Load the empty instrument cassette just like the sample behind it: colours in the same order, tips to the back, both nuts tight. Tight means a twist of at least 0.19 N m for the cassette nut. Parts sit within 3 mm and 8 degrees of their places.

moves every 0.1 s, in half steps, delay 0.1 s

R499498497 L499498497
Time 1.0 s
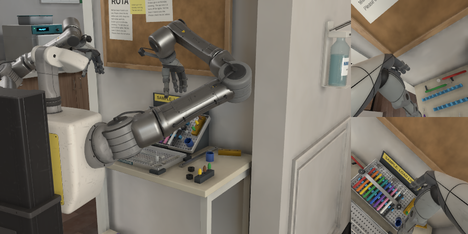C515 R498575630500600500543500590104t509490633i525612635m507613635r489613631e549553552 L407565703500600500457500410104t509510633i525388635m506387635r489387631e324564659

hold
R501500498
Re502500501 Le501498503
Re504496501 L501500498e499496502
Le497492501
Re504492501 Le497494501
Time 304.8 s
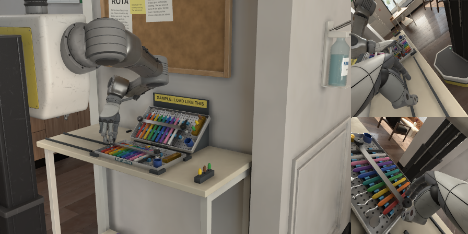C515 R436625639498600500483500402039t514523634i526578635m507578636r489544571e483550598 L376608671500600500419500558026t514479634i516420636m507453581r489457571e298509652

R501498496501388496500
R501498498501388496500
R503496499501388496500e468466512
R503496497501388496500e492478506
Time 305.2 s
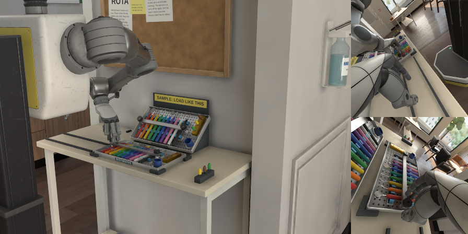C515 R436625639498600499558500419039t514523634i526578635m507578636r489544571e472541604 L376608671500600500419500558026t514479634i516420636m507453581r489457571e298509652

R503498497501388498500e513494498
R503498499503390499500e529502495
R503498499503390499500e544514488
R501498498503388499500e554514485
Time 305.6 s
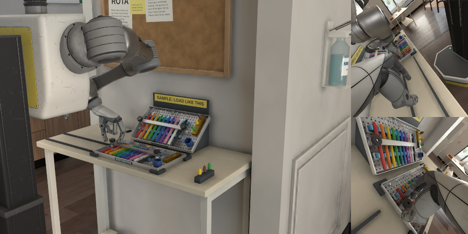C515 R436625639499600499599501485039t514523634i526578635m507578636r489544571e475538604 L376608671500600500419500558026t514479634i516420636m507453581r489457571e298509652

R498496499504388499500
R500498500504390499500e558466491
R501496498502390501500
R501498498502390501500e567452483
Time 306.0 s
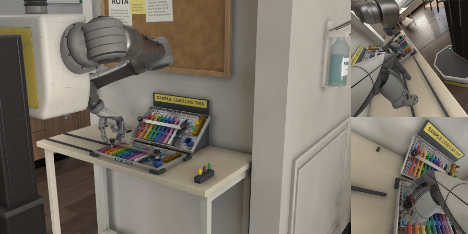C515 R436625639501600499580500560039t514523634i526578635m507578636r489544571e486535601 L375608671500600500419500558026t514479634i516420636m507453581r489457571e298509652

R501496498502392501500
R501496496501408503500
R499496496501430503500
R499496497501462503500
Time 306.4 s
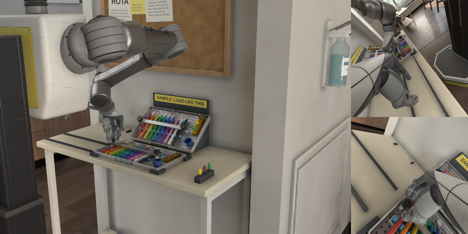C515 R436625639501600499522500598039t514523634i526578635m507578636r489544571e498525598 L376608671500600500419500558026t514479634i516420636m507453581r489457571e298509652

R499496497501486503500
R501496498
hold
Rt500503500i499499501m500498500
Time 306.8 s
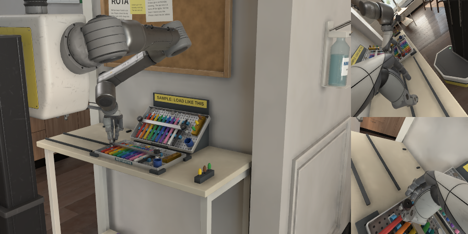C515 R436625639501600500511500599039t514523634i526578635m507578636r489544571e501522597 L375608671500600500419500558026t514479634i516420636m507453581r489457571e298509652

Rt501506500i499496501m500494500
Ri500495500
Rt501505500i500493500m500494500
Rt501504500i500493500m500494500
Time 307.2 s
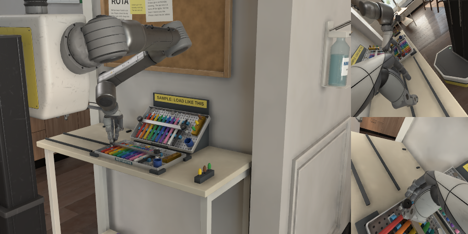C515 R436625639500600500511500599029t515529634i526574636m507573636r489544571e501522597 L376608671500600500419500558026t514479634i516420636m507453581r489457571e298509652

Rt501504500i500494500m500494500
Rt500499500i500493500m500494500
Ri500493500m500494500
Ri500493500m500494500
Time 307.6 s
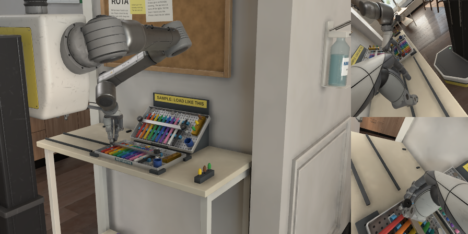C515 R436625639500600500511500599020t515530635i526566636m507566636r489544571e501522597 L376608671500600500419500558026t514479634i516420636m507453581r489457571e298509652

Rt501510498i499495498m500496498
Rt503526492i498489495m499490494r500500497
Rt505539484i496483491m499484490
R499498496500504500500t505540482i496480491m499482490r500500497
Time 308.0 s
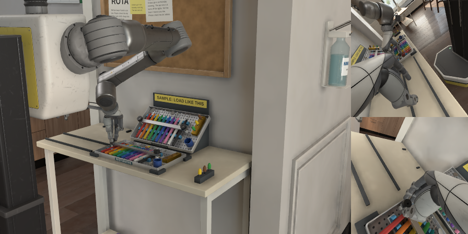C515 R436625639500600500511500599016t515531634i526564636m506563635r489544570e501522597 L376608671500600500419500558026t514479634i516420636m507453581r489457571e298509652

R499498497500524500500t504536485m499484492r500500497
R499498497500550500500t503528490i497483494m499487494r500500497
R498498499500578500500t503532487i497482493m499486493r500500497
R498498499500598500500t504536485i496480492m499485492r500501497
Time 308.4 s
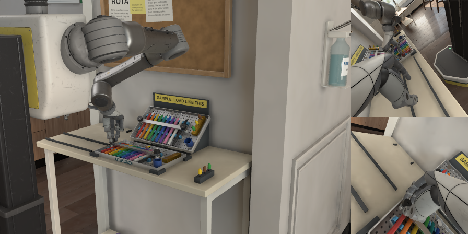C515 R436625639500600500534500594015t516532634i526564636m507563635r489544566e499525598 L376608671500600500419500558026t514479634i516420636m507453581r489457571e298509652

R498498499500610500500t504540482i496479491m499483491r500501497
R498498499501612498500t504540482r500501497
R498498499501612498500t504539482r500501497
R497498501501612498500t504540482
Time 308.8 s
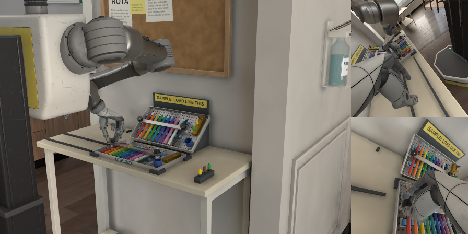C515 R437625639500600500590500544015t515532634i526563636m509563635r489545562e488537601 L376608671500600500419500558026t514479634i516420636m507453581r489457571e298509652

R497498501500612500500t504540482r500501499
R497498501500612500500t504540482e446528504
R497498501500612500500t504540482e448504509
R499498502501612498500t504539482m496482490e456494510
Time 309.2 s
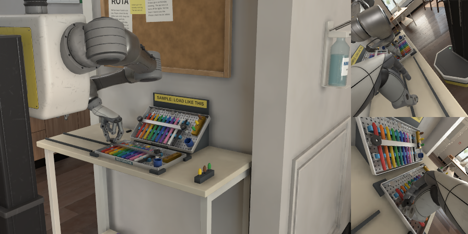C515 R436625639500600499594500466015t516532634i527563636m510563635r489546561e477546601 L376608671500600500419500558026t514479634i516420636m507453581r489457571e298509652

R499498502500612500500t504539482e473496505
R501498503502612501500t505539482e492506499
R502498501502614501500t504538482e510508497
R503498499502612501500t504538483e530510492
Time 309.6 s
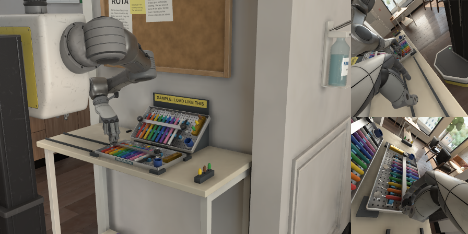C515 R436625639500600500542500409014t516533634i527564636m506563635r489546561e472546602 L375608671500600500419500558026t514479634i516420636m507453581r489457571e298509652

R503496499501612503500t504538483i495478490m499482491
R503498499501612503500t504538483
R503498499501612503500t504538483
R503498499501612503500t504538483
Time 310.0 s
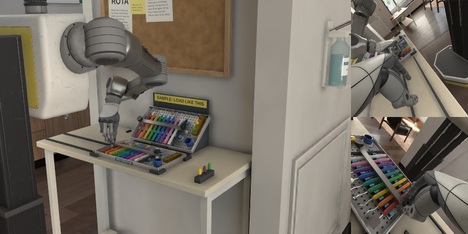C515 R436625639501600500464500407014t516534634i525565636m506563635r489546561e483550598 L376608671500600500419500558026t514479634i516420636m507453581r489457571e298509652

R503498499501612503500t504538483i497477490
R503498497501614503500t504538483e598540431
R503498497501612503500t503538483
R503496497501614503500t503538482
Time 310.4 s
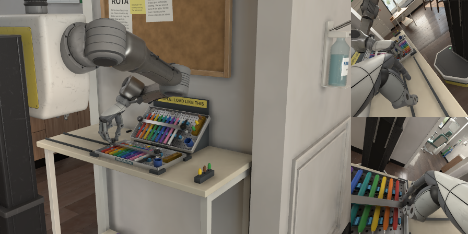C515 R436625639501600500408501460014t516533634i528564636m506563635r489546561e502557587 L375608671500600500419500558026t514479634i516420636m507453581r489457571e298509652

R504496495501612503500t503538482
R504496495501610503500t503538482
R502496494501592503500t503538482m500483491e545474473
R499496496501570503500t503537483m500486493
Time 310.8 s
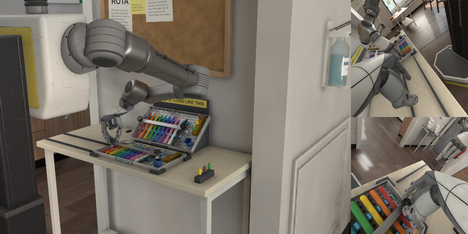C515 R436625640501600500407501536012t516534633i529564636m506561634r489546561e518557575 L376608671500600500419500558026t514479634i516420636m507453581r489457571e298509652

R498496495501540503500t503537483
Rt503537483
Rt503538483i492477490m499487493
Rt504538483
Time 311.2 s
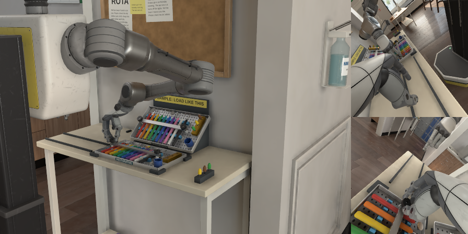C515 R436625639500600500418500558012t516534634i529564636m507561634r489546561e522553574 L376608671500600500419500558026t514479634i516420636m507453581r489457571e298509652

Rt502529489i496482493m499490495
Rt501511497i505492498m500497499
R499496496t500501500i507498500m501501501
Rt500500499i503500500m501501500
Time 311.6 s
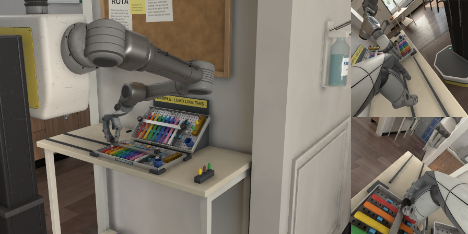C515 R436625640500600500418500557015t516532634i527566636m506561635r489546561e522553574 L376608671500600500419500558026t514479634i516420636m507453581r489457571e298509652

Rt500500499i501500499m500501499
Ri500501499m500501499
Rt500499500i500503500m500503500
Rt499496500i500508500m500510500r500499503
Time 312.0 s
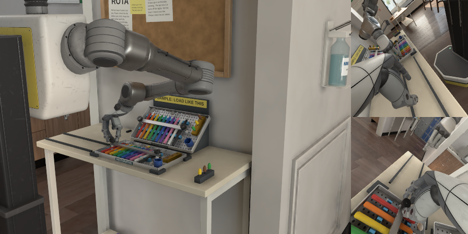C515 R436625640500600500418500557018t515530634i528567636m506563634r489546561e522553574 L376608671500600500419500558026t514479634i516420636m507453581r489457571e298509652

Rt499492500i499509500m500515500r500499506
Rt499491500i498509499m500515500r500499506
Rt499496501i498505500m500507501r500499506
Rr500499505
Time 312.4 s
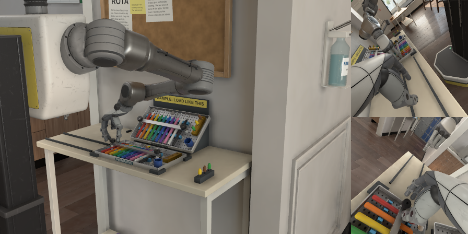C515 R436625639500600500418500557039t514522634i527577635m507579635r489545567e522553574 L375608671500600500419500558026t514479634i516420636m507453581r489457571e298509652

R501498498500496500500t500502500
R501498496500476500500m500499500r500499502
R501500496500452500500
R501500496500424500500
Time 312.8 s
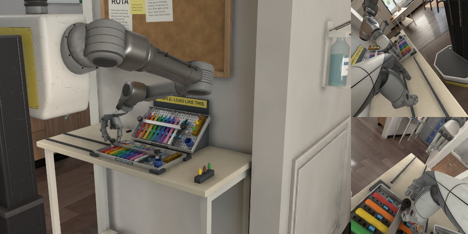C515 R436625639500600500412500548039t514523634i526578636m507579635r489543571e521554574 L376608671500600500419500558026t514479634i516420636m507453581r489457571e298509652

R499500497500404500500
R498500499500394500500
R498498499500390500500
R499498497500388500500
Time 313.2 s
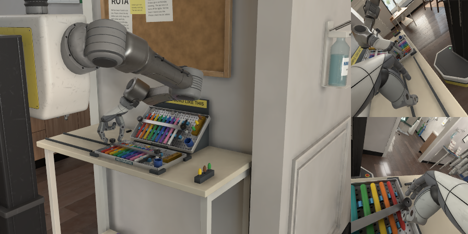C515 R436625639500600501404500472038t514524634i526578636m507578635r489543571e508558583 L376608671500600500419500558026t514479634i516420636m507453581r489457571e298509652

R499498496501388498500
R501498496499390497500
R501496496499388496500
R499496497501388496500e394452556
